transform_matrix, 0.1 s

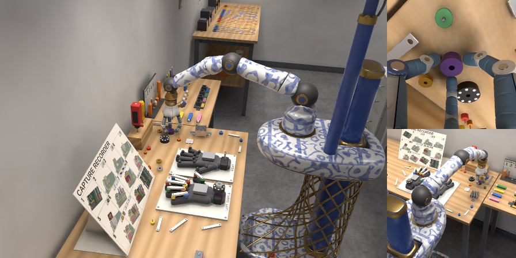R 668 -109 26, 0 0 -100, -42 91 0, 38, tips 0 -27 146, 23 13 146, -23 14 146. Base. Camera 294 1400 1013, 14 -83 -54, -98 -18 3
matrix: -0.908 -0.418 0.001 0.668 -0.418 0.908 0.002 -0.109 -0.002 0.001 -1.000 0.026; gripper: 0.038; thumb: 0.000 -0.027 0.146; index: 0.023 0.013 0.146; middle: -0.023 0.014 0.146
base: 0.000 0.000 0.000

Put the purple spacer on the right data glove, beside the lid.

matrix: -0.908 -0.419 0.004 0.668 -0.419 0.908 0.001 -0.108 -0.004 0.000 -1.000 0.022; gripper: 0.029; thumb: 0.000 -0.022 0.146; index: 0.019 0.011 0.146; middle: -0.019 0.011 0.146
